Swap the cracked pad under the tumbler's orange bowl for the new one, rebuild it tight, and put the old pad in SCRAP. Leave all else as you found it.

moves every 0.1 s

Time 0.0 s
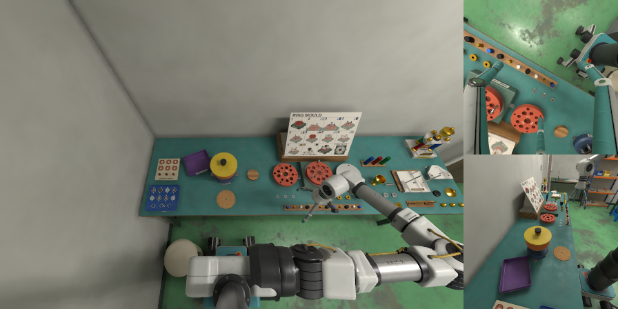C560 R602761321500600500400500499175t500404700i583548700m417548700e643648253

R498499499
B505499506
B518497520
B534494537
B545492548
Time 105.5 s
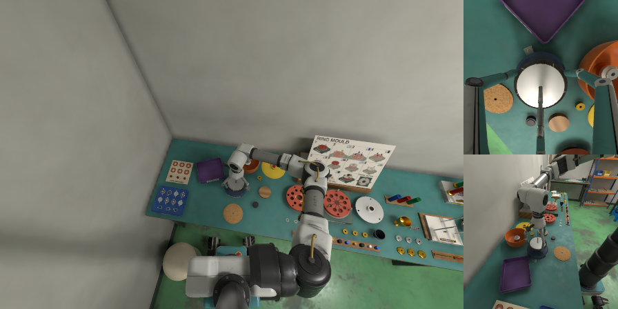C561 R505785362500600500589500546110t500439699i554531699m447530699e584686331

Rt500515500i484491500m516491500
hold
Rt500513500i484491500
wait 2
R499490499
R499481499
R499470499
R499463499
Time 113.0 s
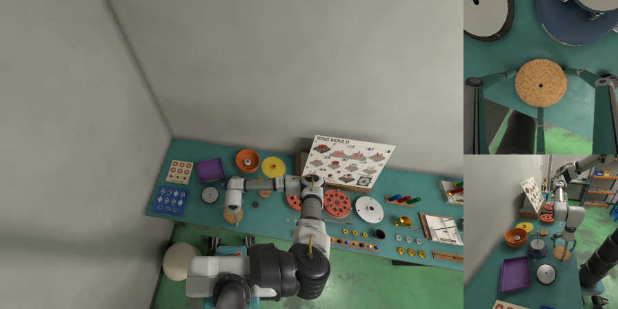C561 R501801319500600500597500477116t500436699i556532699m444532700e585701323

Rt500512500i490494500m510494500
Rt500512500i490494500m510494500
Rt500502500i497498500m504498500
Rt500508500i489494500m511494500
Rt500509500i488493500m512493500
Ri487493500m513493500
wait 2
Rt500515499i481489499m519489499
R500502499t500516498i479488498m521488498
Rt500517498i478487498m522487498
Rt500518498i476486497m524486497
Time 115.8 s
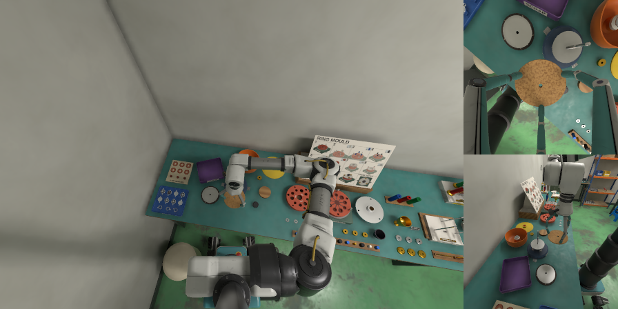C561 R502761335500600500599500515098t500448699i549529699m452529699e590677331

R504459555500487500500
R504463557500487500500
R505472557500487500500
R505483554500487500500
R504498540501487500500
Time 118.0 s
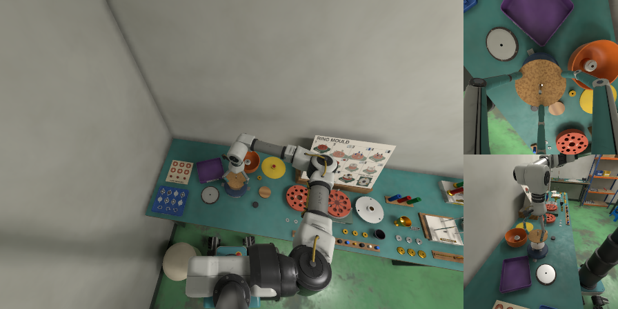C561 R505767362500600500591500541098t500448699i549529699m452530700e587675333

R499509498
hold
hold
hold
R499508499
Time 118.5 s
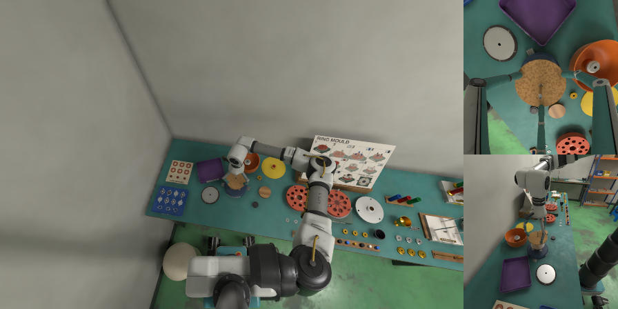C561 R505769362500600500591500542098t500448699i549529699m452530699e587676333

R499518499
R499528499
R499532500
R499529499
R499522499
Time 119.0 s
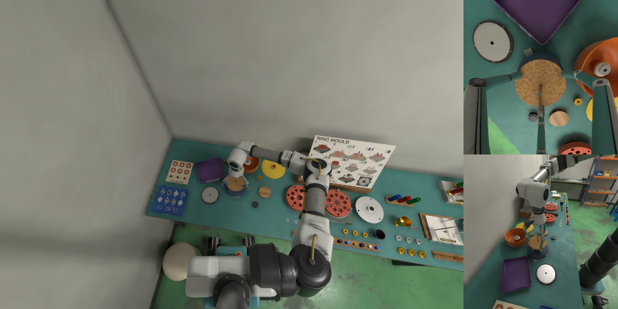C561 R505780362500600500591500542098t500448699i549529699m452530699e585681332

R499512499
R499505499
hold
hold
hold
R499499499500498500500t500532495i458475491m541474491
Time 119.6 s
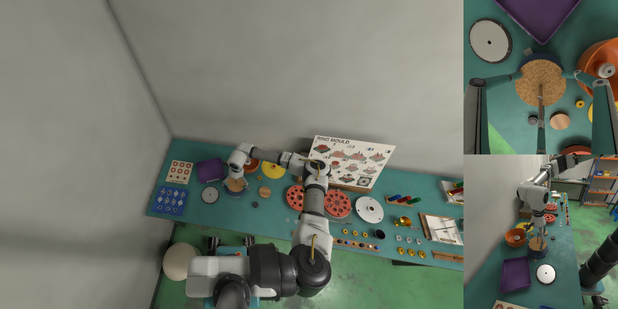C561 R505783362500600500591500542098t500448699i549529699m452530699e584683332

R499499499500497500500t500515500i476486498m522485498
R499499499500497499500t500495501i499498500m500498500
Rt500488501i507503500m492503500
Rt500487500i508504500m491504500
R499497499t500495500i503501500m497501500
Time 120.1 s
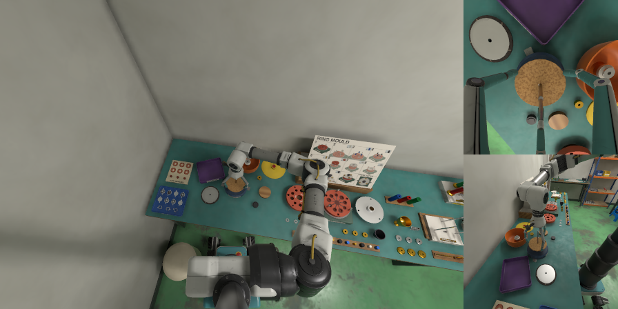C561 R505783362500600500589499545115t500435700i555532700m445532700e584683332

R499489499t500504500i498499500
R499479499i496498500m504498500
R499464499500498500500m502499500
R499452499500496500500t500501500
R499444499500494500500t500501500
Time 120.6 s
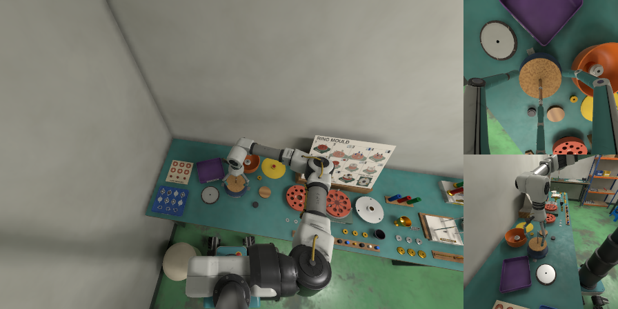C561 R505771362500600501588500547106t500441700i551530700m449529700e585678333

R499440499500494500500
R498438499499494500500
R494439497499494500500
R481451492499494500500
R466470487500494500500
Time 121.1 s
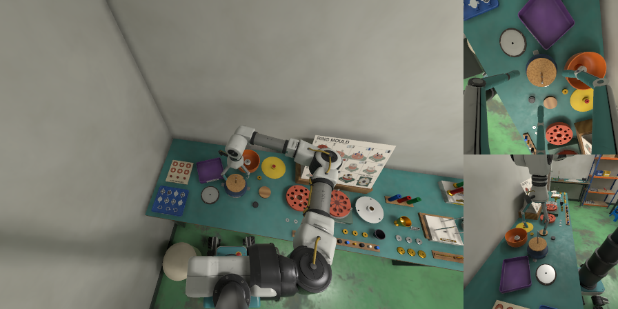C561 R502748361500600500584500555105t500442700i551530700m449529700e587667335

R455499483500494499500
R451525482500494499500
R452543482500494500500
R454551482500494500500
R455553483500494500500
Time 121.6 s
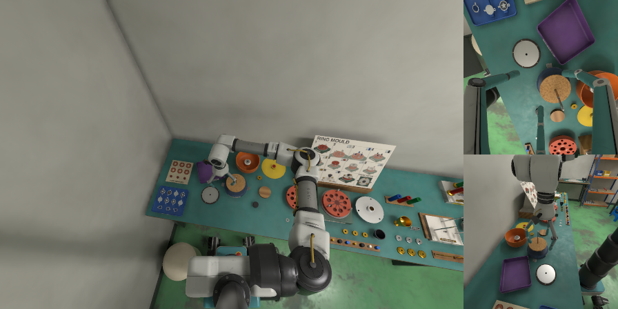C561 R483760354501600500579500562105t500441700i551530700m449529700e571672339

R455554483501494500500
R458555484501494501500
R461556485501494501500
R468556488500494501500
R475555490500494500500
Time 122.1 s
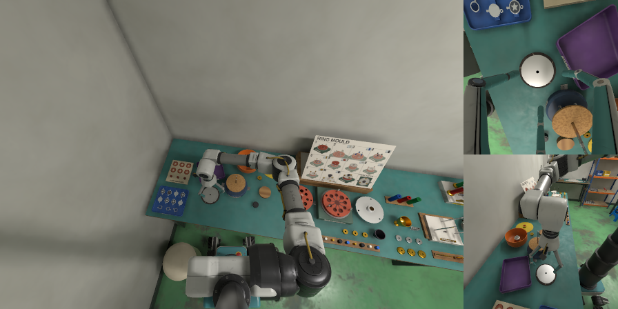C561 R468783349500600500573500568105t500442700i551530700m449529700e554685338

R484546493501494500500
R490536495501494501500
R496522497
R498511499
hold
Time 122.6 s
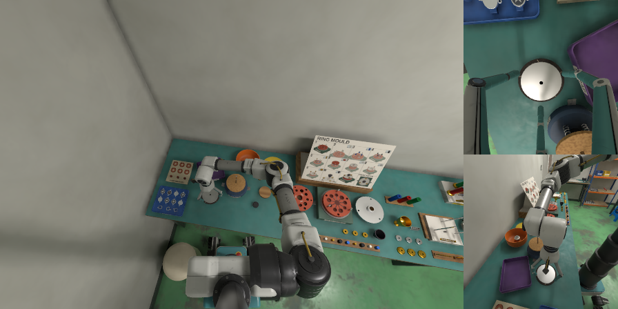C561 R465796347500600500569500572105t500442700i551530700m449529700e548693335

hold
R499500499
hold
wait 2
R500504499500502499500
R500508499500503499500
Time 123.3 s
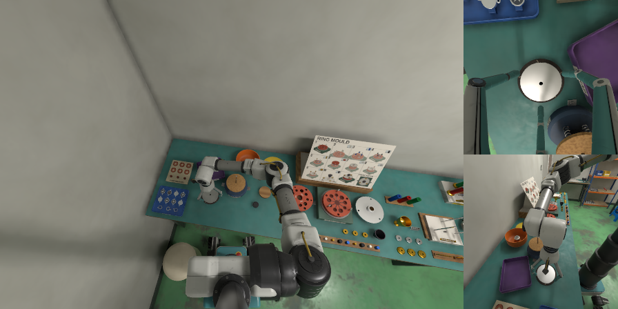C561 R465797347500600500570500572105t500442700i551530700m449529700e548693335

R500511499500504499500
R500509499
R499506499
hold
hold
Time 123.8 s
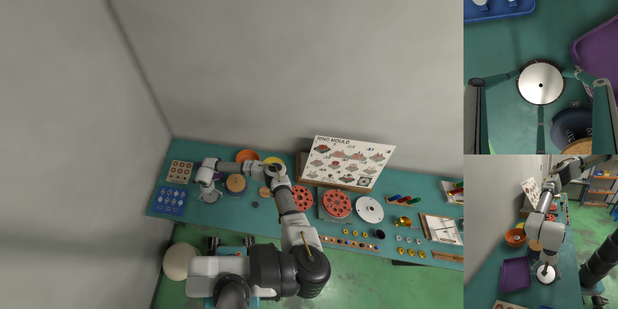C561 R465800347501600500572499570105t500442700i551530700m449529700e547695334

hold
Rt500505500i495497500m505497500
Rt500511500i491494500m510495500
Rt500512500i490494500m510494500
Rt500512500i501500500m503498500
Rt500502500i495497500m504497500
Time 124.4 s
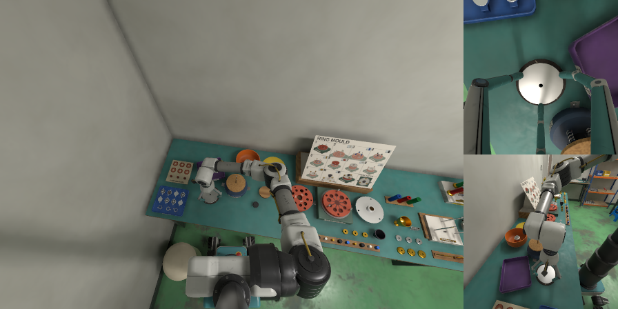C561 R465799347500600500572500570089t500452700i545526700m456526700e547695334

Rt500507499i488493499m511493499
Rt500507499i485491499m514492499
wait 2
R500502499t500511499i483491498m518490498
Rt500512498i481490497m519490497
Rt500514498i480489497m521489497
Rt500515498i478488497m522488497
R500501499t500516497i477487496m524487496
R500499499t500517498i475487496m525486496
R500498499t500519497i473486495m527485495
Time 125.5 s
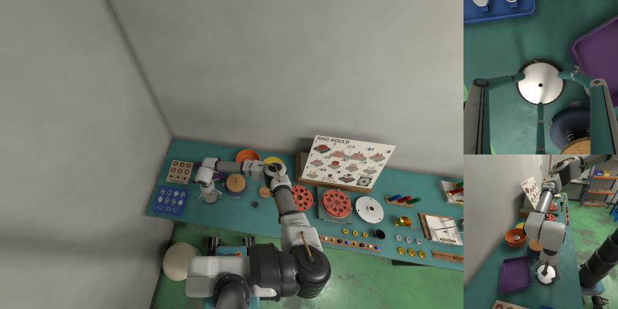C561 R465799348501600500572499570084t500454699i543524699m457524699e547695335

R500496499t500520497i472485495m528484495
R500492499500502500500t500521496i471484494m530483494
R499487499500504500500t500522497i469483494m531482494
R499480499500505500500t500523496i468482493m533482493
R500471500500505500500t500524496i466481493m534481493
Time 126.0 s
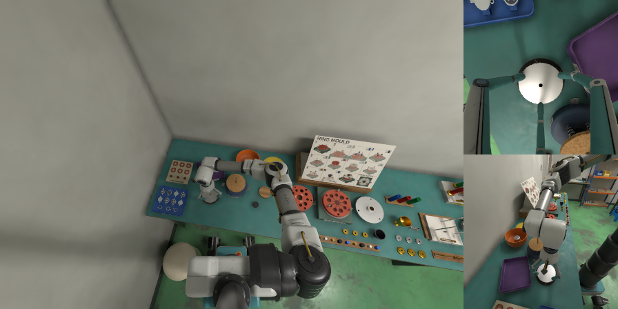C561 R465796347501600500574499567084t500455699i543525699m457525700e548693335

R502459500500505500500t500525495i465480492m536480492
R505449502500505500500t500527495i463479491m537479491
R511442503500505500500t500528495i462478491m538478491
R518441505500505500500t500529494i460477490m540477490
R527443509500505500500t500530494i459477489m541476489
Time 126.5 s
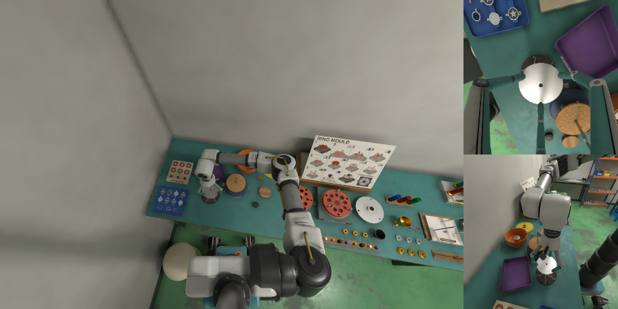C561 R468777348500600500579500562084t500455699i543525700m457525700e554683339

R534447511499505499500t500531494i458476489m543475489
R542452514499505499500t500532493i456475488m544475488
R547457516499505499500t500533493i455474487m545474487
R552462518500505500500t500534492i454473486m547473486
R554466518500505500500t500535492i452473486m548472486
